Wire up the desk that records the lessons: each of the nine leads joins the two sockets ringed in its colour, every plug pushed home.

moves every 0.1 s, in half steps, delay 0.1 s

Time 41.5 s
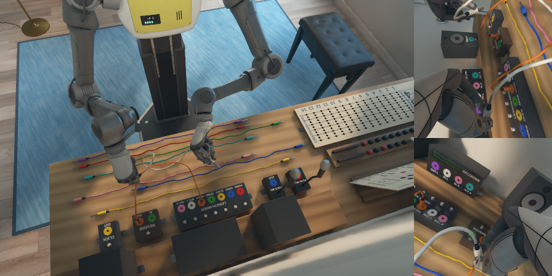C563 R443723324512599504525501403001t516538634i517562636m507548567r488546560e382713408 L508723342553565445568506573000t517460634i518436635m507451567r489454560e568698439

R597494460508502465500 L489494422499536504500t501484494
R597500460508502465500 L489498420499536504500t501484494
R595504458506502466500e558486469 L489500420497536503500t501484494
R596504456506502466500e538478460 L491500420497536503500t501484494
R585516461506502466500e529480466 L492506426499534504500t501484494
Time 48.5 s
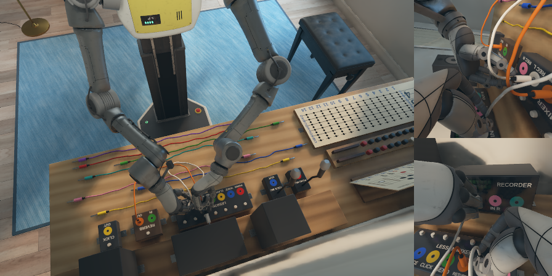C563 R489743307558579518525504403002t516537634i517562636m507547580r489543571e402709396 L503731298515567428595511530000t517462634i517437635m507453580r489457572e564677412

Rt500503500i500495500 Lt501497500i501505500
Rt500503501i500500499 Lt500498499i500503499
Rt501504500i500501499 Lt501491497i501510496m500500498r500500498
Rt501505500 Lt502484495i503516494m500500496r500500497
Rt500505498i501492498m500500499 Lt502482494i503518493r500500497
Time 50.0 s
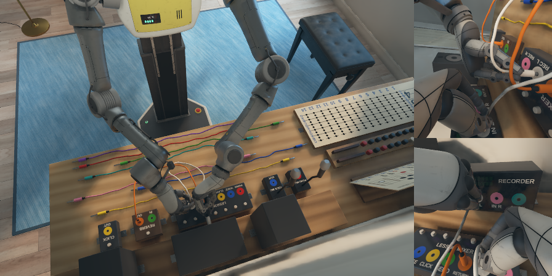C563 R490745307559579517525503403000t517543634i518555635m507548572r489544563e404709396 L504731294514567428595511529000t517459634i518441636m507453570r489455561e562675409

R492548502t502516495m500501497r500501498 L512502466t501483494
R491550498t501515495 L512504464t501483494m500499499
R492540500t501515494r500502499 L514504466t502482494
R489538498t501515494i503485494 Lt502482494
Rt501514495 Lt502482494
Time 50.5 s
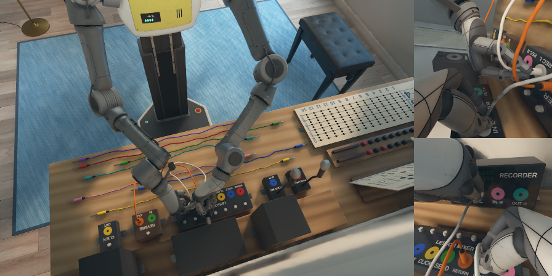C563 R491748308559579517525502403000t518544633i518555635m507549568r489546560e405708396 L505731293514568428595511529000t517460634i518442635m507451568r489453560e560674407

R489536497t501513495 Lt502482494
Rt501512495 Lt502482494
R490526492t501511496i497486494 L512504472t502483494i503515494
R490510492t499502499i496494496m500499504r500498504 L507506488t500492497i501506497m500502503r500502504
R490498492t498490501i496507499m500499509r500499505 L502506500t499504499i499493499m500504506r500503508
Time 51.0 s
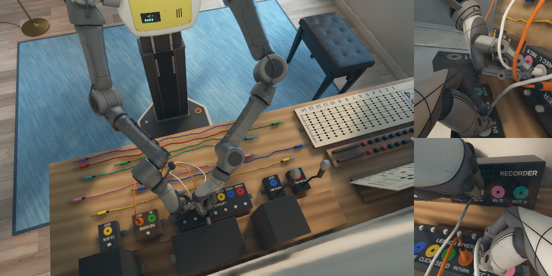C563 R491749309559579518525503403000t518546632i523555636m507549568r489547560e405709396 L505731293514568428595511529000t517460634i518442636m507451568r489453560e560674407

R490492494t497485501i497515500m500500508r500497508 L499504504t498511500i498488500m500500508r500501508
R489490497t497485501i497519501m500500507r500499506 L498502509t498512501i498487501m500500506r500501506
R493490504t498489501i496512501m500500505r500499505 L493498512i498490501r500501504
R493482506t499496500i498504500r500500503 L494492518t500503500i499497500m500500502
R488468503t500501500i499499500 L495482524i500501500m500500502
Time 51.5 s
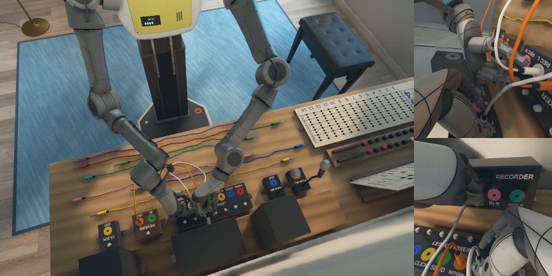C563 R489747306558579518525504403014t515529634i517572635m507547579r489544570e403709396 L504732293515567428595511530014t515470634i516428636m507453577r489456570e562676409

R480448501499500504500 L493474532500496500500t500499500m500500502
R473426509496500517500i500499500 L490472546502486500500m500500502
R462412520493498529500 L490472560501478498500
R447418536490498533500 L498478577501470496500e520530540
R429438546490498535500 L507486587499464496500e516538548
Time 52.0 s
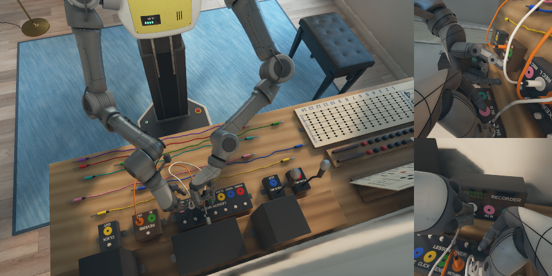C563 R483732309549586516524504403013t515530634i516572635m507547580r489544571e398708394 L503725304522568430592510538013t515470634i517428636m507453579r489457571e568678416

R417464547492498535500 L514494591499464496500e510544551
R408482543492498535500e434488498 L521500594501464496500
R405496540492498535500e431486502 L524502591501462496500
R402500536492498535500 L526504588501462496500
R399502535492498535500 L529504586503462495500
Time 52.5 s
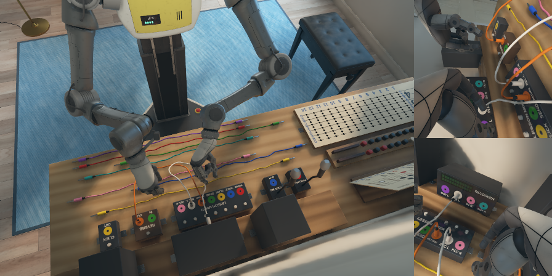C563 R460722319521598507524502403013t515530634i516572635m507547580r489544571e382706396 L508723327544567441576507565013t515470634i517428636m507453580r489457571e571690430

R398504531492498535500 L532504581503462495500
R399506527492500537500 L535506576501462496500
R398510521492500537500 L538510571501462496500
R399516514492498537500 L541516566503462495500e488524528
R399522508490498535500 L545522557503462495500
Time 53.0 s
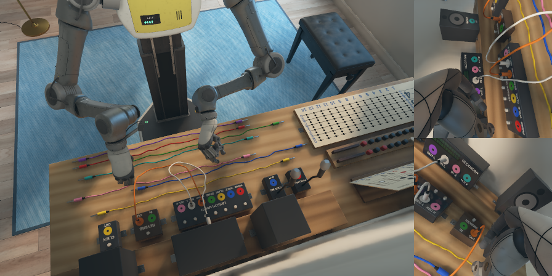C563 R432723326490599499524501403013t515530634i516572635m507547580r489544571e364703401 L518723349563567460550505586013t515470634i517428636m507453580r489457571e568699442

R400528502490498535500 L549528548503462495500
R402536495492500535500e446472513 L551536539503462495500
R406540486492500535500e454472507 L554542528503464495500
R408544479490500535500e463476507 L558546519501464496500
R412550476490498535500 L559550514501464496500
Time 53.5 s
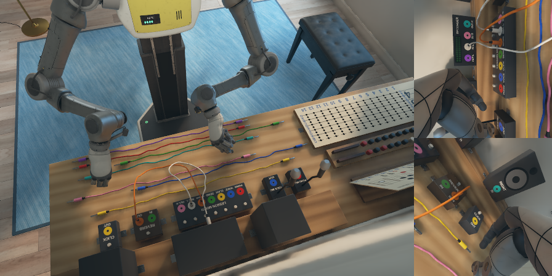C563 R405730325459591491525501403013t515530634i516572635m507547580r489544571e349697406 L531730361574565484519502598013t515470634i517428636m507453580r489457571e565705449

R414556476490498535500 L557552513501464496500
R414560478490500533500 L555556513503464495500
R421564480490500533500 L552562512503464495500e478510495
R430568482489498531500 L547564509501466496500e477508491
R445564485490498527500 L539562507500472498500
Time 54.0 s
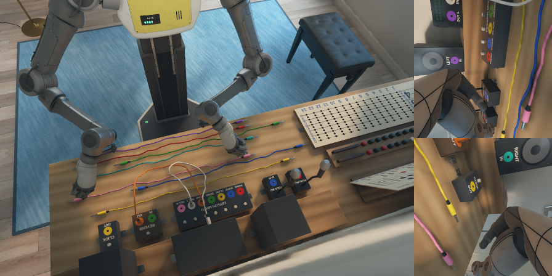C563 R381744318433573483525501403013t515530634i516572635m507547580r489544571e344694410 L546744365577563511486500599013t515470634i517428636m507453580r489457571e560709452

R469554493494498516500 L522552505500482500500
R489538498498500509500 L511538503500492500500
R500518502499500502500 L503520503
L501506504500500500500
hold
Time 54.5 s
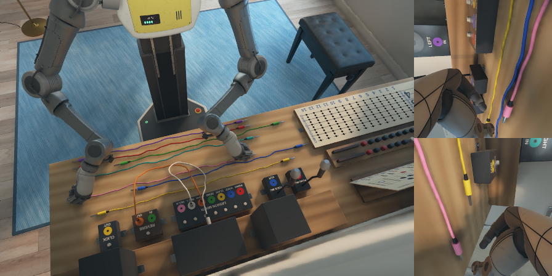C563 R372755315424562480526500403013t515530634i516572635m507547580r489544571e347697410 L552755367576562522472500596013t515470634i517428636m507453580r489457571e555711451

hold
R500520502 L502520501t500499500i500503500
R500538500500500502500e511506493 L504538501500500498500i500502500
R502544500e515508492 L502544501
R502540500e515508494 L502540501
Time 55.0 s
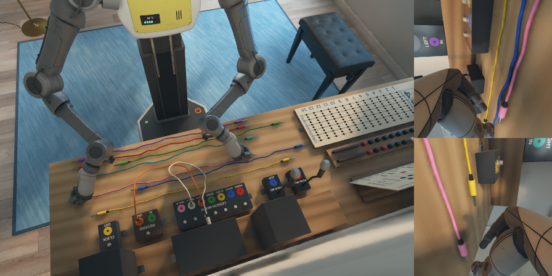C563 R372759316424561480526500403013t515530634i516572635m507547580r489544571e348698410 L552759367576561522472500596011t515469634i517430636m507453580r489457571e554712451

R502534501 L500534502
R501524504 L501524504
R501512504 L500514502
R500504502
hold
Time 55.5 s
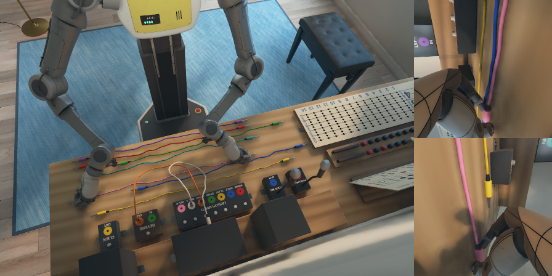C563 R373766315423561480526500403013t515530634i516572635m507547580r489544571e351700410 L552766367576561522472500596011t515469634i517430636m507453580r489457571e552713451

Rt500501500i500498500 Lt500499500i500503500
Rt501504500i501496500 Lt501495500i501506500
Ri501495500 Li501507500
Rt501504500i501495500 Lt501495500i501508499
R499504504500500500500t501504500i501494500 Lt501496500i501509499
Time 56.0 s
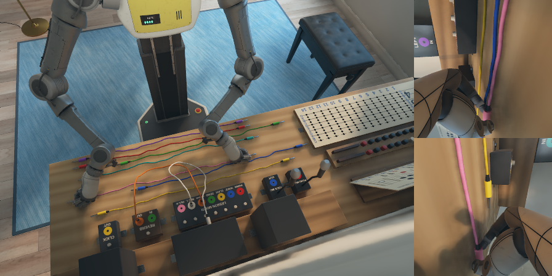C563 R373766315424561479526500403010t516533634i516570636m507547580r489544571e351700410 L552766367576561522472501596005t516465634i517434636m507453580r489457571e552713451

Ri501493499 Lt501496500i501508499
R499504502t501504500i501492499 Lt500497499i501506498
Rt501504500i501493499 Lt501491497i502511496m500500498r500499498
Rt501505500i501494500 Lt501486495i503515494m500500496r500500497
Rt501505500i501494500 Lt501486495r500500497
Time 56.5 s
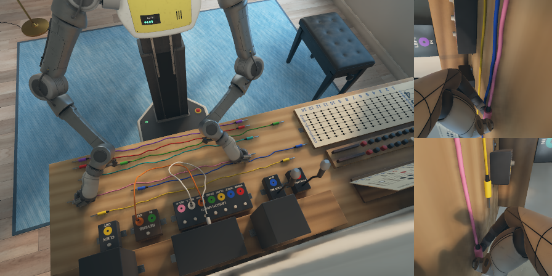C563 R373766315423561479526500403004t516536635i517564636m507547580r489544571e351700410 L552766367576561522472501596001t516463634i517438636m507453579r489456570e552713451

Rt500503499i500497499 Lt501486495i503516494m500500497r500500497
Rt501508498i502492497m500500498r500500499 Lt501486496m500500497r500500497
Rt501513496i502486495m500500496r500500497 Lt501487496m500500497r500500497
Rt502516495i503484494 Lt501487496m500500497r500500497
Rt502515494m500500497r500500497 Lt501486496m500500497r500499497
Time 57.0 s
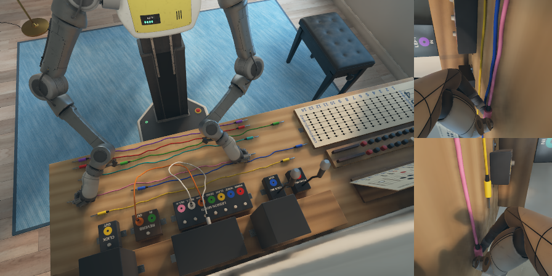C563 R373766315423561479526500403002t516537635i517562636m507548578r489544569e351700410 L552766367576561522472501596001t516462634i517438636m507453573r489457565e552713451

Rt502516494i503484494m500500497r500500497 Lt501486496m500500497r500499497
Rt502516495m500500497r500500497 Lt501486496m500500497
Rt502515495m500500497r500500497 Lt501486495m500499497r500499498
Rt502515495m500500497r500501497 Lt501486495
R499502504t501518494i503482493m500500497r500501497 L499500504t502484494i503519493r500499499
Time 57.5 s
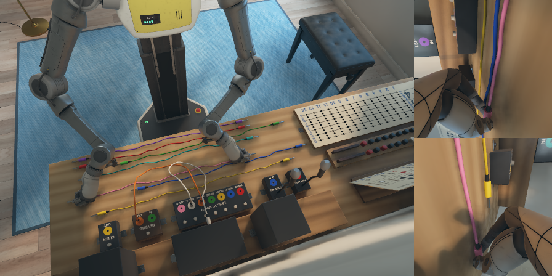C563 R373766315423561479526500403001t516538634i517562636m507548573r489544565e351700410 L552766367576561522472501596001t516462634i517438636m507452569r489455561e552713451

R500482510t502519494i504480493m500500497r500501497 L496482509t501483494i503520492r499498499
R498458519t502519493i504480492m500500497 L494458516t502485495i503518493
R496432536t501517495i502483494m500500497r500501498 L488434534t501490497i502512496e524494515
R491420556t502519494i501481492m500501498 L480422552t501491498i502511497e527496524
R485430574t502520493i501480492r499501499 L475434574t501489497i502513496e516504539
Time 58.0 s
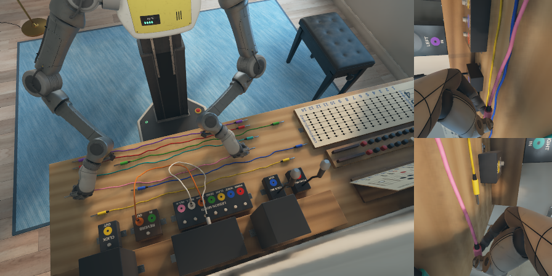C563 R372756320424561479526500403001t516538634i518562636m507548568r489546561e346698413 L550756371576561522472501596001t516462634i517438636m507452568r488453560e555712454

R480450587t502520493 L470452588t501487496i502515495e487522567
R485468592501502498500t502520493 L464470591500504500500t502485495i503516494e462534589
R497476591502502491500t503520493 L457480585500510500500t502483494i503518493e446536598
R530472571504502481500t503520493 L445476553498520500500t502481493i503520492e445530579
R564464544506504472500t503520493 L435468514496530501500t502481493e462516540
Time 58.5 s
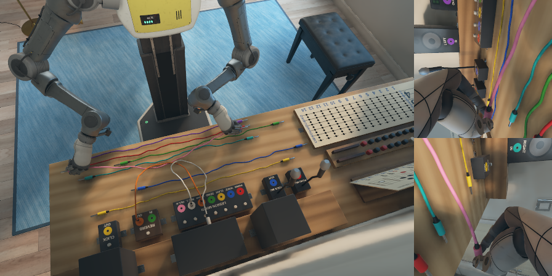C563 R370745342427566480526499403001t516538635i517562636m507549568r488546560e333691426 L540745392576562517478501597001t516462634i518438636m507452568r488453560e551718473

R585462510507506468500t503520493 L437464478494534501500t502481493e489504498
R593466486508504465500t503520493 L446466456495536503500t502482494e507496471
R592466471508504465500t503520493 L451470442493538504500t502482494e515492459
R591466470506504466500t503520493 L454472437493538504500t502482494e518488455
R590466472506504464500t503520493 L455472435493538506500t502481493e521486450
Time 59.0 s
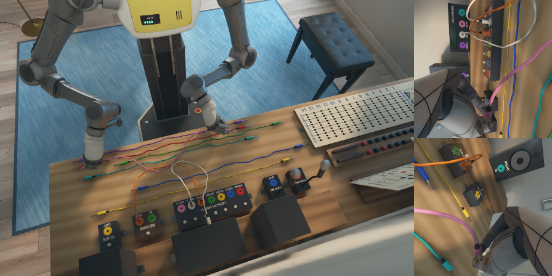C563 R393736341450586487522498402001t516538635i517562636m507549568r488546560e339696423 L525735382576564489509506599001t516462634i517439636m507452568r488453560e548719474

R588466472506504464500t503520493 L459472432493538506500t502481493e524482447
R586468473506504464500t503520493 L460474427493538506500t502481493e526480444
R584470471506504466500t503520493 L461476425493538506500t502482493e528476444
R583474469506504466500t503520493 L465480424493538506500t502482493e531472443
R584476465506502464500t503520493 L465480424493538506500t502482493
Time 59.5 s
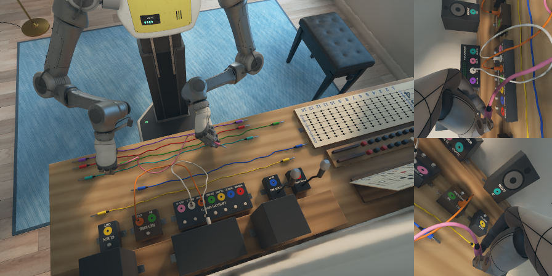C563 R417728334479598494517497402001t516538635i517562636m507549568r488546560e352703413 L513728362565566462541512590001t516462634i517439636m507452568r488453560e553715461

R584478463506502464500t502520493e552510461 L467482422493538506500t502481493
R585480461506504464500t502520493e556508460 L468482419493538506500t502481494
R583486459506504464500t502520493 L470486419493538506500t502482494
R584488457506504464500t502520493 L469488417493540506500t502482494
R584490457504504464500t502520493 L469492417493540506500t502481493
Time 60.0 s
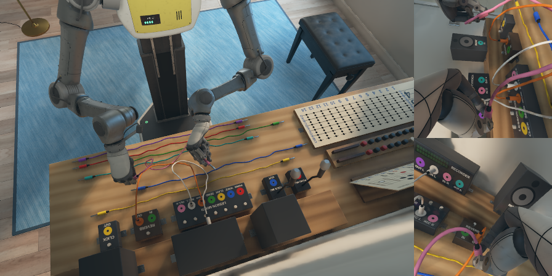C563 R440723323512599500514499401001t516538635i517562636m507549568r488546560e367706404 L503723339546565440568518571001t516463634i517439636m507452568r488453560e560707447

R584494455504504464500t502520493 L471494414493538506500t502481493
R584500455506504464500t502520493 L471496414494538508500t502481493
R582502455506504464500t502520493 L473498414496538507500t502481493
R583504453504504464500t502520493 L474502412495538505500t502481493
R577512454504504466500t502520493 L475504413493538506500t502482494
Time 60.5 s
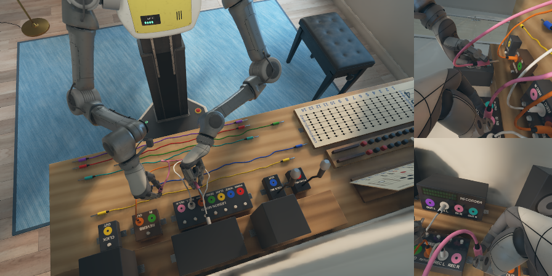C563 R464722311543590505510501401001t516538635i517562636m507549568r488546560e384708398 L494722316520563425587524544001t516462634i517439636m507452568r488453560e563696431

R556538468505504468500t502520493 L482516436495528505500t502482494
R533562482503506470500t502520493 L491526463497518503500t502482493
R511564495500504482500t502520493 L495528487t502481493
R500548502t502520493 L498522499t502484495i503516494
R497528503t502520493 L500514502500500502500t501490497i502511496
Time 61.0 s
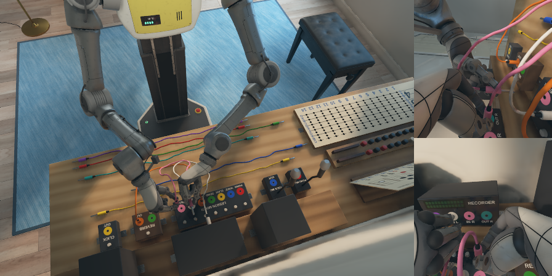C563 R476732304562578507508502400001t516538635i517562636m507549568r488546560e394711400 L490727304505561421593527526001t516462634i517438636m507452568r488453560e559691421

Rt502520493 Lt501492498i501509497
Rt502520493
Rt502520493
Rt502520493
R503510503t502520493 L501502494
R509526502500500502500t502520493 L505506476502498500500
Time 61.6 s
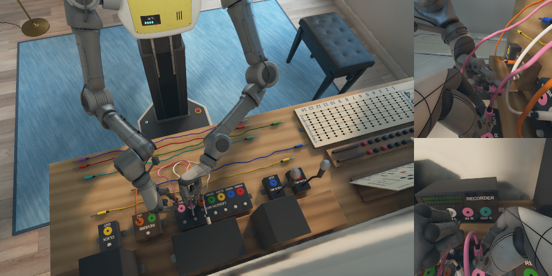C563 R476734304562578506508502400001t516538635i517562636m507549568r488546560e395712401 L490728303504561421592528526002t516464634i517438636m507452568r488453560e558692421

R513540501501500506500t502520493 L507510461502496501500
R515546501499500506500t502520493 L508512455504494501500t502489497i502510497
R513544501499502504500t502520493 L506510457
R507534502t502520493 L507504469t502488496i502512496
R501524504t502520493 L506500482t502490497i501511496
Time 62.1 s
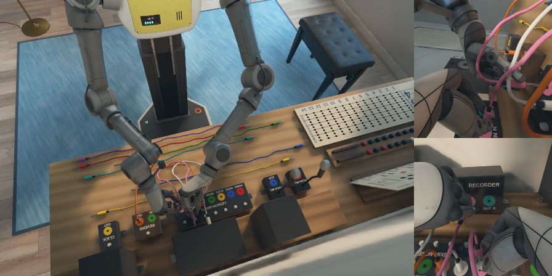C563 R479744304560580506508502400001t516538635i517562636m507549568r488546560e399712401 L492730294506563422591527530002t516463634i518438636m507452568r488453560e552689415

R499518504t502520493 L507500486t502491498i501509497
R500512502t502520493 L503500489
R500508502t502520493
Rt502520493 Lt502490497
Rt502520493
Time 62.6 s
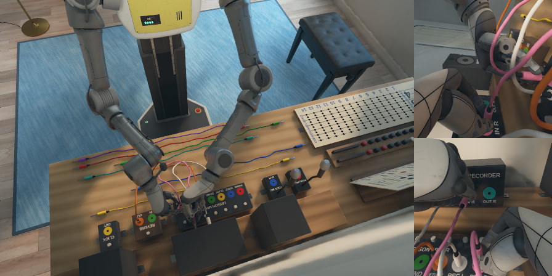C563 R479748304560580506507502400001t516538635i517562636m507549568r488546560e400713402 L493730290507563422591527530002t516463635i517438636m507452568r488453560e550687412

Rt502520493
Rt502519493
R500506502t502519493 L501502498
R500512502t502519493i504481492 L504502491
R500516502t502519493 L505500486
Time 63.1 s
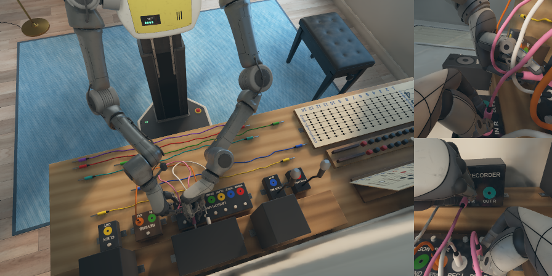C563 R479749304560580506507502400001t516538635i517562636m507549568r488546560e400713402 L493730289507563422591527530002t516463634i517438636m507452568r488453560e549687412

R499518502t502518494i503481493 L505500486
R499518502t502518494 L505502486t502490497i501510497r500501501
R500516500t502518494 L505502488t502488496i502511496r500501500
R500510502t502518494 Lt502486496i502513496
R500506502t502516495i503483494e495494489 L502500500
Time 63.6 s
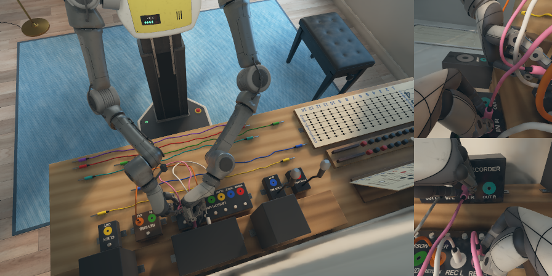C563 R479751304560580506507502400001t516538634i517562636m507549568r488546560e400713403 L494730286506563422591527530002t516463634i517439636m507452568r488454561e547686409

R500504502t501507498i501492498e495494489 Lt501494498i501506498
Rt500500499i500501500e498496492 Lt500501500i500500499
Rt500499500 Li500499500
Li500499500
Ri500501500 Lt500501500i500499500
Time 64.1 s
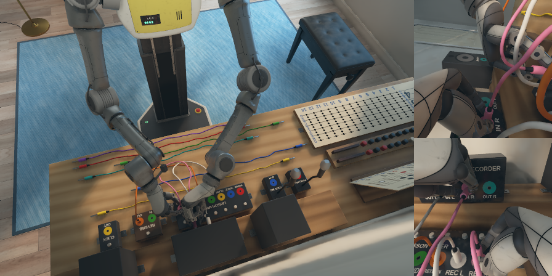C563 R479752304560580506507502400004t516536634i517564636m507549568r488546560e399713402 L494730286506563422591527530004t516465634i517437636m507452568r488454560e547685409

Rt500499500i500502500 Lt500502500i500498500
Rt499495499i499506499m500499502r500499502 Lt499505500i499494500m500500502r500500502
Ri499505499m500501504r500499505 Lt500503500r500501506
Rt499498500i499503500m500500505r501497507 Lt500501500i499497500m500501507
Rm500497506r501498507 Lt500498500m500501504r501501506
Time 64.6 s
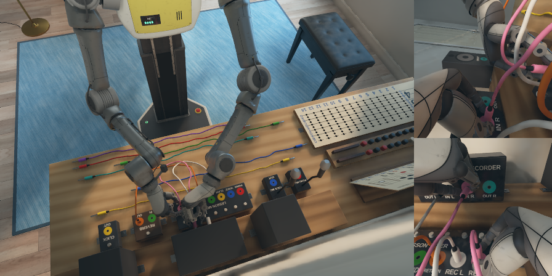C563 R479752304559580506507502400010t516532634i516568635m507549570r488545562e399713402 L494730286507563422591527530010t515469634i517432636m507452569r489454563e547685409

R500486502i500499500m499498507r500499506 L496502515m500503505r501501505
R500468502t500501500r500500504 L492504533t500499500m499502504r500501504
R500460502m500501504 L490504542r500501503
R501460504 L489506540m500500502
R500474502 L492504527m500499502
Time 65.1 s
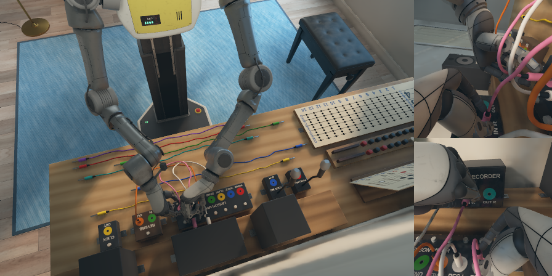C563 R479747304560580506507502400009t516533634i516569636m507547578r489543571e399712402 L493731291507563422591527530008t516467634i516431636m507455577r489456571e550688413

R500490502
hold
Rt500501500i500499500 Lt500499500i500503500m500499502
Rt501504500i501495500 Lt501496500i501506500m500499502
Rt501505500i501495500 Lt501495500i501507500
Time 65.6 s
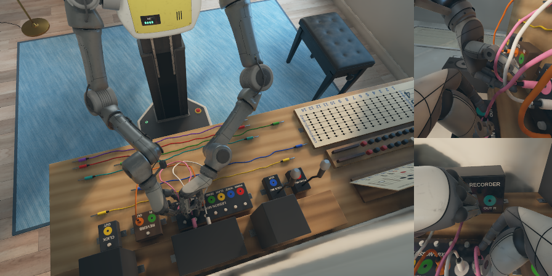C563 R479743304559580506507502400009t516533634i516569636m507547580r489543571e398712401 L492731294507563422591527530008t516467634i516432636m507454579r489457571e551690415

Rt501505500i501494500 Lt501495500i501507499
Rt501504500i500494500 Lt501495500i501507499
Rt501504500i500495500 Lt501496500i501506500
Rt501504500i501494500 Lt501495500i500501500
Rt501504500i500499500 Lt501493498i501506498m500500499
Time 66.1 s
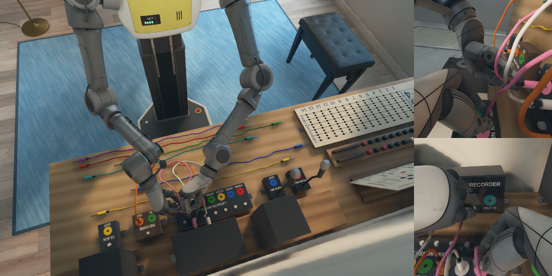C563 R479743305560580506507502400000t517539634i517560636m507547580r489543571e398712401 L491731294507563422591527530000t517461635i518441636m507453580r489457571e551690415

Rt501505500i500499499 Lt501487496i502513495m500500497r500500497
Rt501507498i501490497 Lt502483494i503519493m500500496
Rt502514496i503484495m500500497r500500497 Lt502483494r500500497
Rt502520493i504478492 Lt502483494m500500497r500500497
Rt502520492m500500496r500500497 Lt502482494i503518493m500500497r500500497
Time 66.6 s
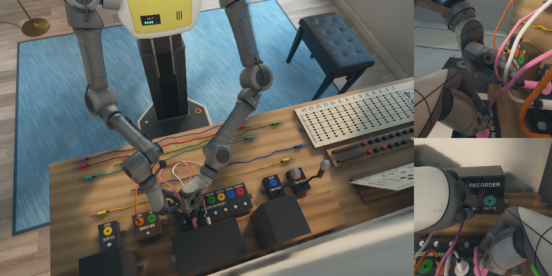C563 R479743304560580506507502400000t517540635i518558636m507547579r489543570e398712401 L491731294507563422591527530000t517459635i517441636m507453577r489457568e551690415

R500508502t502520492m500500497r500500497 L501500498t502482494i504519493m500500497r500500497
R500514502t502520493m500500497r500500497 L504500491t502482493m500500497r500499497
R500522502t502520493m500500497r500500497 L506502482t502482493i502520492m500500497r500499497
R500530502t502520493m500500497r500501497 L507502478t502483494m500500497r500499497
R500536502t502520493m500500497r500501497 L506500472t502484494i493513494m500500497
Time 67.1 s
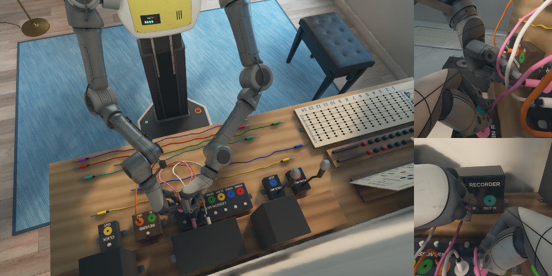C563 R479743304560580505507502400000t517541635i518557636m507547574r489544565e398712401 L492731293507563423591527530000t518456634i528447635m507453572r489456563e551689414

R500538502t502520493m500500497r500501497 L505502470t501484494i492511495m500499497r500499498
R500536502t502520493m500500497 L506500472t501484494i493512494
R501542504t502520493m500501497r500501498 L509496469t502483494i498514493m500499499r500498499
R501546504503500503500t502520493 L512494466t502483494i501515493
R503542505t502520493r500502499 L513490468t501484494
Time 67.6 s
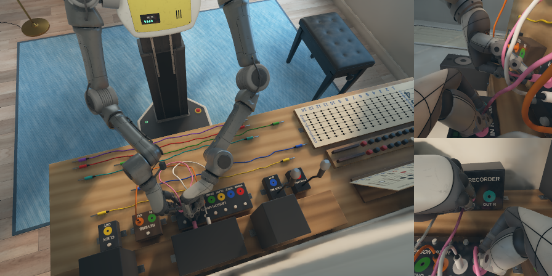C563 R478747304560580505507501400000t517541635i518557636m507548569r489545561e399712401 L492733289506563423591527530000t517456634i521448634m507452568r489454560e547687411

R503542505t502515496i503485495r500501500 L511490469t501485495i496511495
Rt501510497i502490497m500500502r500500502 Lt501486494
R505542505t501510497m500499504r500499503 Lt501486494
Rt501510497m500499505r500498504 Lt502483494i499514494
Rt501511497r500499503 Lt502482494i500511495
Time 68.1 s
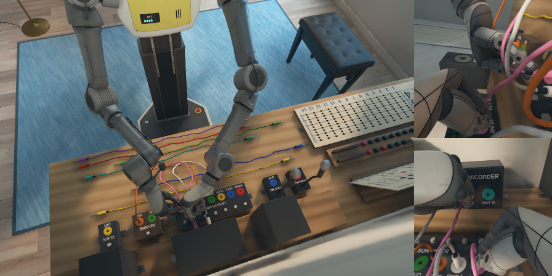C563 R478748304561579505507501400000t517540635i519557636m507548570r489546562e399712401 L493733287506563423591527530000t517458634i521450634m507452568r489453560e545687409

R506528507t501508498i500493498m500500503r500499503 L506488492t501486495i499508496m500500501r500501501
R504512507t500500499i499503500m500500504r500499504 L502488508t500498498i498496500m500501506r500502505
R505504505t499492499i498512499m499500506r500499506 L498490517t498509500i495484502m500499508r500504508
R504498507t499491499i498518500m499500506 L498486519t498512500i498480501m500501510r500503508
R502494510t498491500i498516498 L495486520t498512500i497479501m500500506r500501506
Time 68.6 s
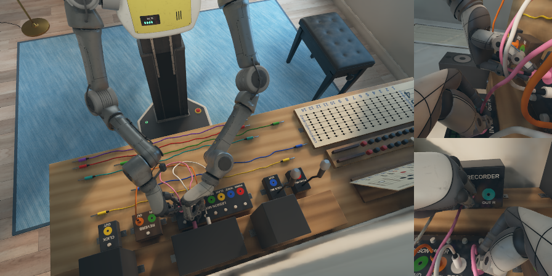C563 R479748303560580506507503400000t516537634i518559637m507547577r489544569e399712401 L493733288507563423591527531000t517459634i520445634m507452573r489456565e548688411

R499490506i499507499m500500501 L497492515t499506500i497487500m500501504
R494478501t500499500i500500499 L496490515t500502500i498497500
R487458497i500498501 L496478519i499503500
R481430498 L496462526501500498500
R477406499 L496448528501500496500
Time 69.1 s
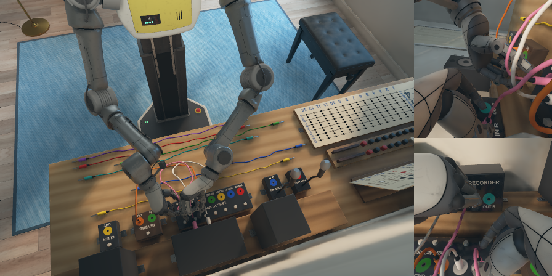C563 R478743304559580506507502400014t515529634i516572635m507547580r489544571e398712401 L492729293507563422591527530015t515471634i516426635m507453580r489457571e552688414

R475392498497494505500 L497444521500500492500
R472388494492486510500 L497446513502502489500
R462396495491480513500 L497450505503502489500
R446404497491480514500e435448446 L496456501503502489500
R424430510489480515500 L494470501503500487500
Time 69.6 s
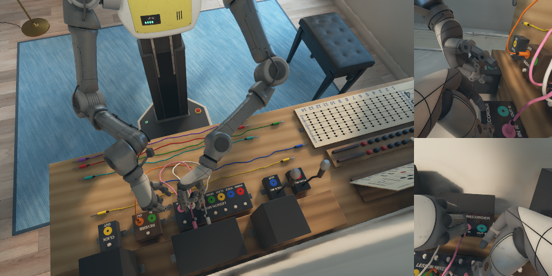C563 R470716303554584506515498401014t515530634i516572636m507547580r489544571e388705393 L492715297511563423593520530014t515471634i516428635m507453580r489457571e563676410

R406464527489480513500 L495484503501500487500
R396488540489480513500 L493494506501502487500e500454475
R396496546489478515500 L495498505503502487500e498456476
R399500551489478515500 L497500503503502487500
R403502557491480514500 L495504503503502489500
